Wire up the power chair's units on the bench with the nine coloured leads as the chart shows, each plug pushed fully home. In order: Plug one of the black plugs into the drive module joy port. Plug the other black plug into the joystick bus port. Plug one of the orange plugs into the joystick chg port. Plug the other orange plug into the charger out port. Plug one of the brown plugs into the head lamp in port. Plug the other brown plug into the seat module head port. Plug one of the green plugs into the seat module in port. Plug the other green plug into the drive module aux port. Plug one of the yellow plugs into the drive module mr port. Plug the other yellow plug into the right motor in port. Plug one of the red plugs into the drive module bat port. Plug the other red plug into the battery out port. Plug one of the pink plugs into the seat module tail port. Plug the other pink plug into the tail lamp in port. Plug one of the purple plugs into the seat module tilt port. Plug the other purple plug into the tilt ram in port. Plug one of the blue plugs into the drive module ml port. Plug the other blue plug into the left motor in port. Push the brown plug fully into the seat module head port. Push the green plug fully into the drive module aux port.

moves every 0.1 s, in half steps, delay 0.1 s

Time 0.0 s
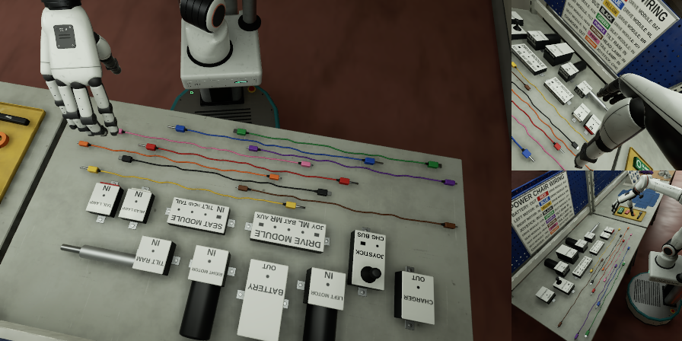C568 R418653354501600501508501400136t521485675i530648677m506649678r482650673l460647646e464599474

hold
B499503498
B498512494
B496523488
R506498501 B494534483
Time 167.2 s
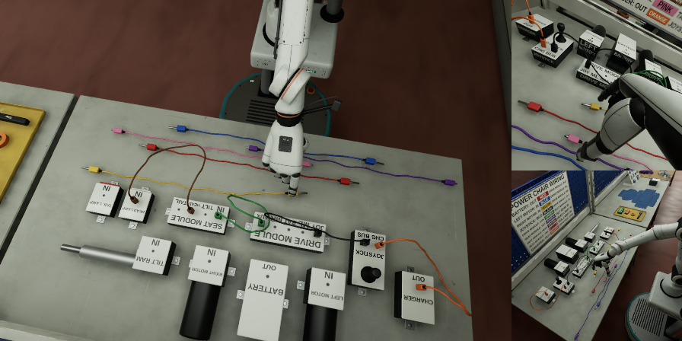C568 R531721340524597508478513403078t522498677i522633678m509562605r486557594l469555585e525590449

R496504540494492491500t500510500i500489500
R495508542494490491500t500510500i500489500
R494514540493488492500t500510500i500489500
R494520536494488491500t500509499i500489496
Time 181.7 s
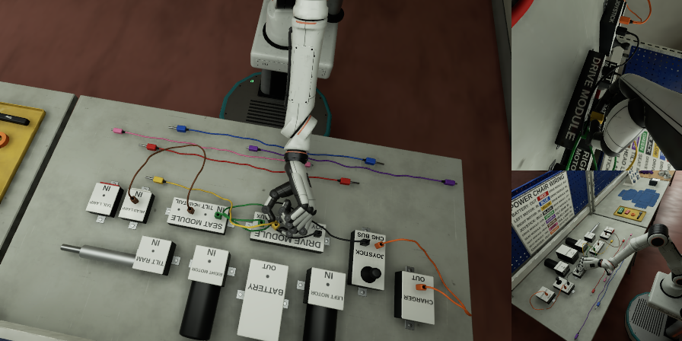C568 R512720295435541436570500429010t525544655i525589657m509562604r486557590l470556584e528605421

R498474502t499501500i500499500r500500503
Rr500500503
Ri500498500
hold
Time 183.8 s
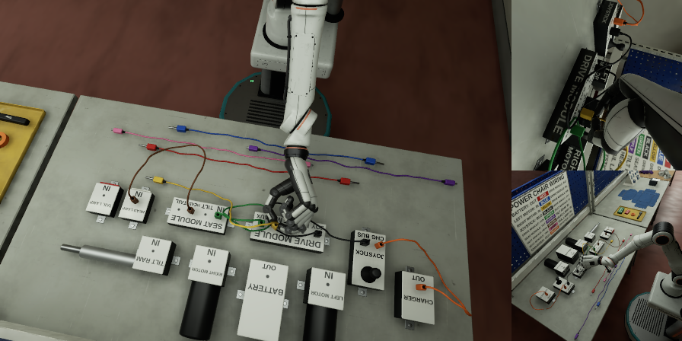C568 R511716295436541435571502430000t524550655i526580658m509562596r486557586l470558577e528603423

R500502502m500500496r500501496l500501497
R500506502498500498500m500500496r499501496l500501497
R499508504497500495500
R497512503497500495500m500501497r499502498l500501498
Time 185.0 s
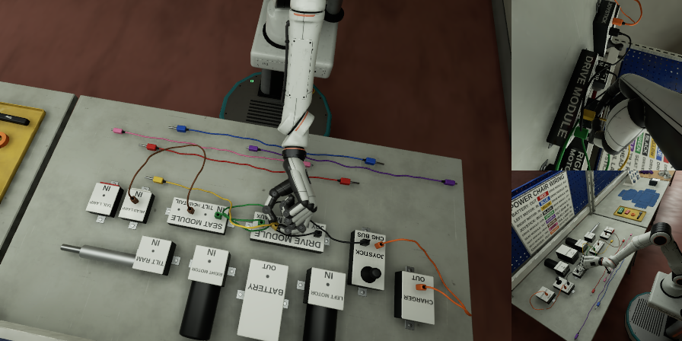C568 R512718295437541434572496430001t522550655i526580657m509564589r486561580l469560572e527605421

hold
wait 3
R496522507
R494524511
R492524509
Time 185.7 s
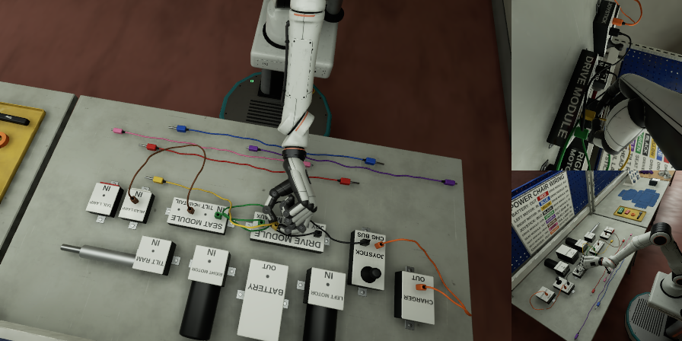C568 R512718295437540433572496430001t522550655i526580657m509564589r486561580l469560572e527605421

R491524504
R492524500
R494522499
R498522500
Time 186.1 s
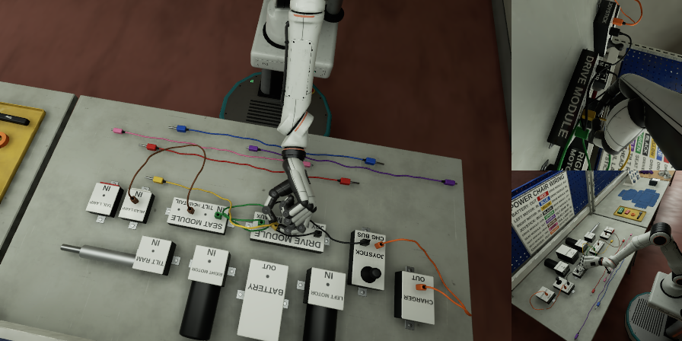C568 R511718295437541433572496430001t522550655i526580657m509564589r486561580l469560572e527605420

R500522500
R502522502
R503522507
R502522509
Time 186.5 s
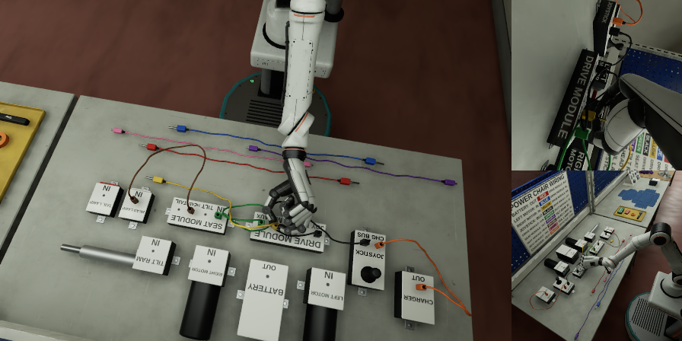C568 R512718295437541434571496430001t522549655i526580657m509564589r486561580l469560572e527605421

R500522510
R496522511
R494522511
R494522507
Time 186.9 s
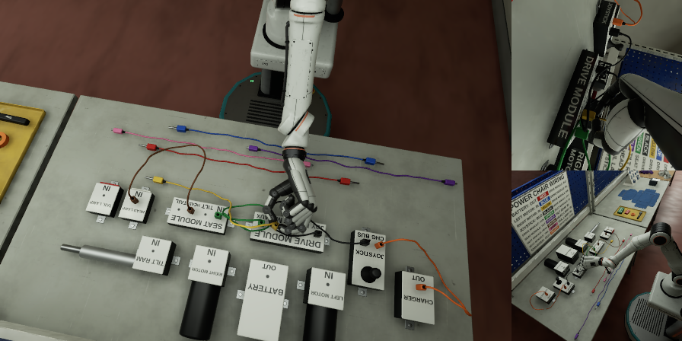C568 R512718295437540433572496430001t522550655i526580657m509564589r486561580l469560572e527605421

R497522503
hold
hold
R494524509
R491524512
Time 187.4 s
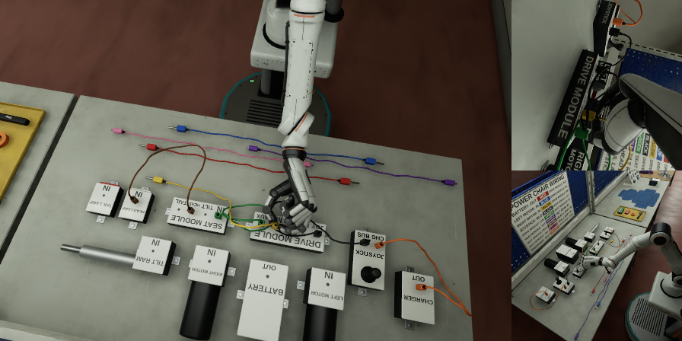C568 R512718295437541433572496430001t522549655i526580657m509564589r486561580l469560572e527605421

R490524510
R489524504502502498500
R492524500
R494524499
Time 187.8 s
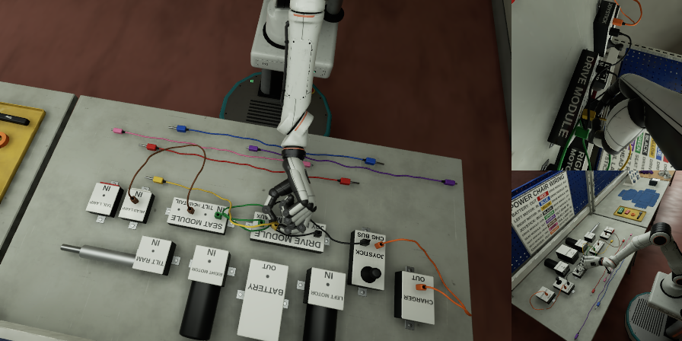C568 R511718295438541433572496430001t522550655i526581657m509564589r486561580l469560572e527605420

R498524498
R502524500
R503524503
R505524507
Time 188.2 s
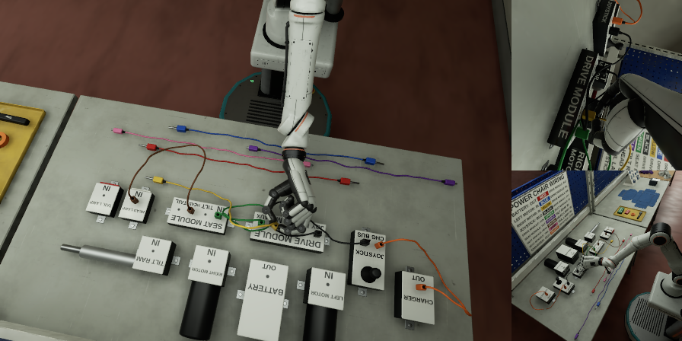C568 R511718295437541434571496430001t522549655i526580657m509564589r486561580l469560572e527605420

R502524511
R497522514
R495522513
R492522510
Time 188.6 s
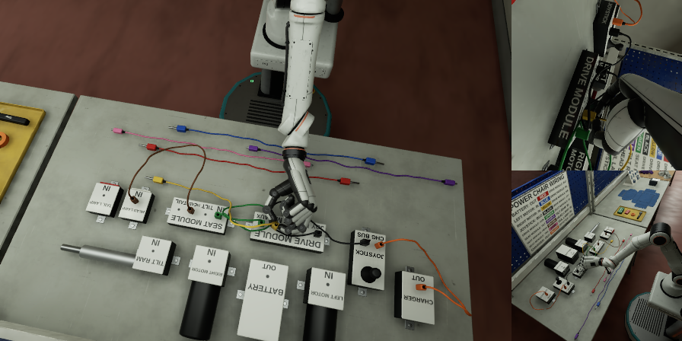C568 R512719295437541433571496430001t521549655i526580657m509564589r486561580l469560572e527605420

R494522507
R495522503
R497522503
hold
